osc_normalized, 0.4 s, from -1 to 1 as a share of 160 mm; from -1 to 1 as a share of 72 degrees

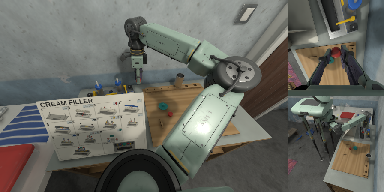R 694 -37 992, -1 0 -100, 99 -12 -1, 27. Base. Head -7 47. Camera 235 -10 1341, 68 -9 -73, -13 -99 0

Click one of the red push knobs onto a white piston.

[0.270, 0.502, 0.137, 0.004, 0.002, 0.147, 0.99, 0.000, 0.000, 0.000, 0.000, 0.000]
